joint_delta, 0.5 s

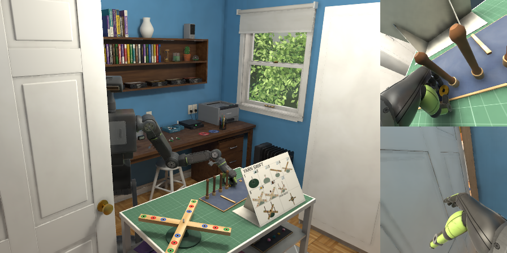R joints 67 78 -9 139 -112 87 -74, 390 -281 536, 70 51 -50, 69 -66 29, 96, tips 15 -12 123, 21 106 124, 4 106 125, -13 107 122, -28 104 102. L joints -9 27 69 86 34 -69 -22, 215 705 7, 4 3 -100, -73 -68 -5, 15, tips 17 -25 106, 18 -66 108, 6 -44 73, -10 -40 64, -22 -39 58. Torso joints 461. Base. Camera 1803 33 886, -93 24 -27, 25 97 1

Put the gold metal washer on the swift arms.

L499501501504500496502485t500495499i501506498m500500494r500500495l501500497 B500500500
